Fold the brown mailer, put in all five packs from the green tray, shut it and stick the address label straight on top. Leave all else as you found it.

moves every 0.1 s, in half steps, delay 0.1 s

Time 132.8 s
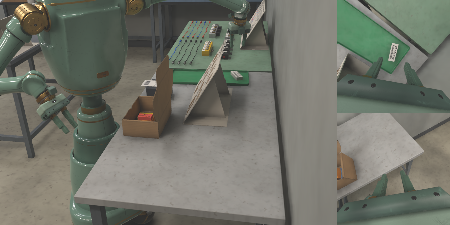C527 R406671551560574469453501412036e309639601 L586659749497598517598500520059e520579744

R499542502e492526485 L498542499502500501500e500550504
R500544500e492526485 L501544498e501548503
R500544500e494526486 L500544500e503542499
R500542500e494524486 L500542500e504534497
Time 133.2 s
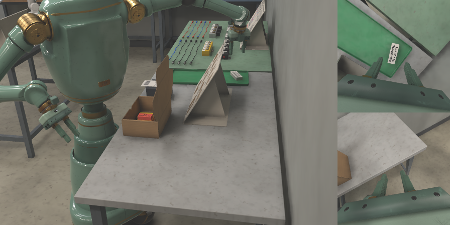C527 R406680551560574469453501412036e307645598 L586668749497598518598500520059e520589745

R499540502e494522486 L500540500e503528495
R497540501e494522486 L500540500e503528495
R498540499e493520483 L500538500e503528495
R500536500e493518478 L498536499e503524495
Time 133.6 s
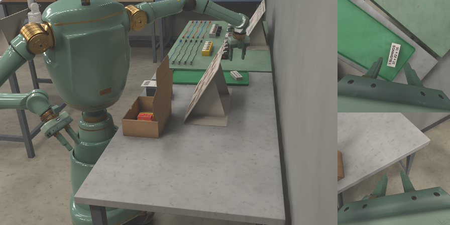C527 R406689551560574469453501412036e306650595 L586677749497598518598500520059e521596744

R500526500e493512478 L497528501e502516492
R500514500e494500481 L500514500498500499500e500508496
R500504500e497492489 L499502502e499504502
R499500502
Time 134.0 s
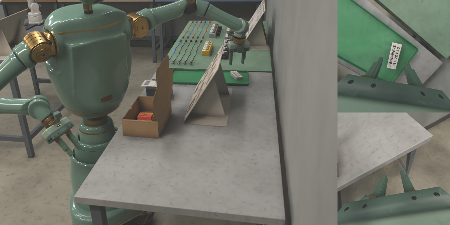C527 R406694551560574469453501412036e304652590 L586682749497598517598500520059e521600742

hold
hold
hold
L498494499489500499500
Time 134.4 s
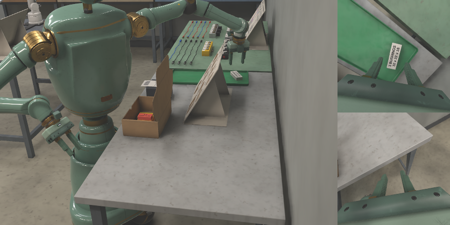C527 R406694551560574469453501412036e304651590 L586682749497598517598500520059e521600743

L496490498479500496500
L500498504478500495500
L504512509479500496500
L505514507486500497500
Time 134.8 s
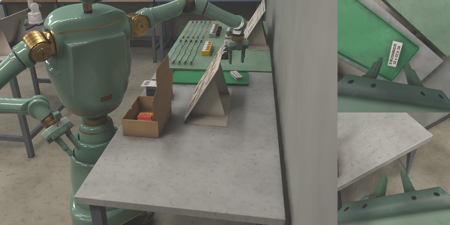C527 R406694551560574469453501412036e304651590 L586682749499600504598500520059e520599744

L504506502
hold
hold
hold
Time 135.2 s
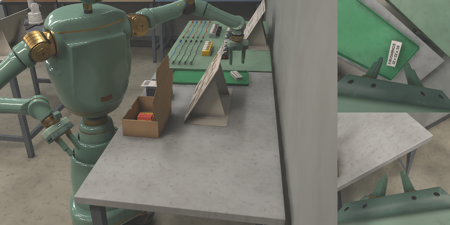C527 R406694551560574469453501412036e304651590 L587683750500600500598500520059e520601745

hold
L498524499500500500503
L498548499500502500500
L500564500
L502564501
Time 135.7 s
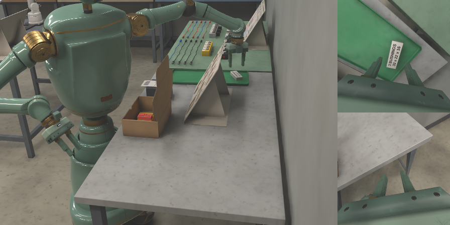C527 R406694551560574469453501412036e304651590 L587688750500600500598500519062e520605745

L501558498
L500548500
L500528500
hold
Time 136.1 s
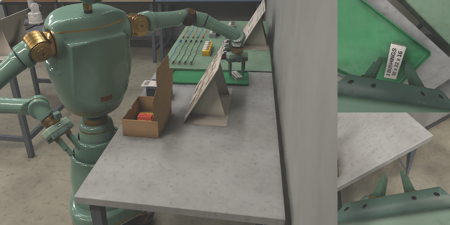C527 R406694551560574469453501412036e304651590 L587701750500600500598500519062e521616744

hold
L500498500500500500460
L500500500500500500460
L500500500500500500462
